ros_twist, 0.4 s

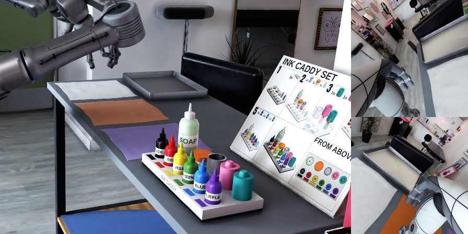R 548 1 139, 1 -1 -100, 99 -13 1, 49, tips 13 18 134, 25 84 135, 7 84 135, -11 44 72. L 594 297 143, 1 0 -100, -99 -15 -1, 49, tips 13 -18 134, 26 -83 135, 7 -84 135, -11 -44 72. Base. Camera -294 -1547 525, 58 76 -31, 81 -59 6

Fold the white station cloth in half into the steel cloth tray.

right_twist: {linear: {x: 0.060, y: 0.113, z: -0.059}, angular: {x: -0.01, y: -0.01, z: 0.00}}
right_gripper: {position: 0.050}
right_thumb: {thumb_x: 0.000, thumb_y: 0.000, thumb_z: 0.000}
right_index: {index_x: 0.000, index_y: 0.000, index_z: 0.000}
right_middle: {middle_x: 0.000, middle_y: 0.000, middle_z: 0.000}
right_ring: {ring_x: 0.000, ring_y: 0.000, ring_z: 0.000}
left_twist: {linear: {x: 0.040, y: -0.056, z: -0.052}, angular: {x: 0.00, y: -0.02, z: -0.65}}
left_gripper: {position: 0.049}
left_thumb: {thumb_x: 0.000, thumb_y: 0.000, thumb_z: 0.000}
left_index: {index_x: 0.000, index_y: 0.000, index_z: 0.000}
left_middle: {middle_x: 0.000, middle_y: 0.000, middle_z: 0.000}
left_ring: {ring_x: 0.000, ring_y: 0.000, ring_z: 0.000}
cmd_vel: {linear: {x: 0.000, y: 0.000}, angular: {z: 0.000}}
